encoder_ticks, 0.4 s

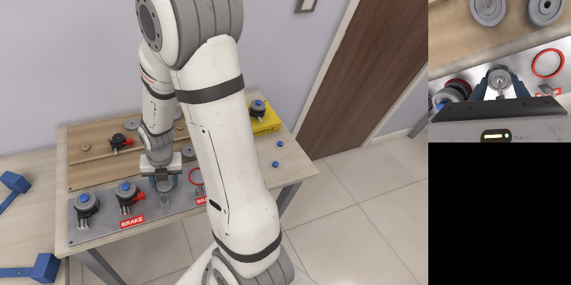R joints 13 24 137 -1 19 28, 404 -81 911, 0 0 -100, -65 -76 1, 54. Torso joints 553. Base. Camera 50 155 1594, 39 -52 -76, -74 -66 6
2196,2324,3606,2039,2264,2372,54,553,0,0,2048

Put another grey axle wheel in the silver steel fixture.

2196,2326,3605,2037,2263,2375,66,552,0,0,2048
